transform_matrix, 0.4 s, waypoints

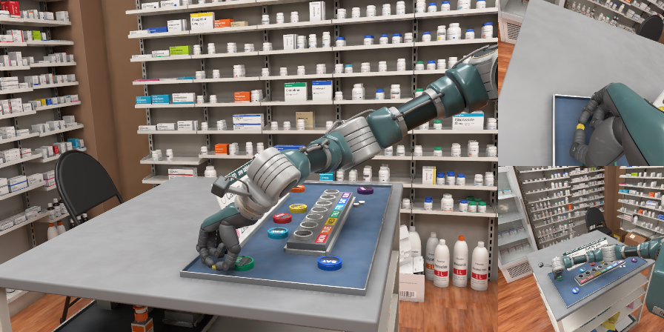R 698 2 0, 18 14 -97, 62 -78 1, 2, tips 17 33 107, 18 56 108, 6 43 74, -10 40 66, -22 39 59. Base. Camera 701 883 379, -9 -97 -21, -99 10 -5
matrix: 0.763 0.620 0.184 0.698 0.604 -0.785 0.137 0.002 0.229 0.006 -0.973 0.000; gripper: 0.002; thumb: 0.017 0.033 0.107; index: 0.018 0.056 0.108; middle: 0.006 0.043 0.074; ring: -0.010 0.040 0.066; little: -0.022 0.039 0.059
base: 0.000 0.000 0.000

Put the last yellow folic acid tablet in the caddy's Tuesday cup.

matrix: 0.765 0.618 0.182 0.695 0.603 -0.786 0.135 -0.003 0.226 0.006 -0.974 0.007; gripper: 0.000; thumb: 0.018 0.036 0.105; index: 0.019 0.052 0.106; middle: 0.007 0.043 0.071; ring: -0.010 0.040 0.063; little: -0.021 0.039 0.057
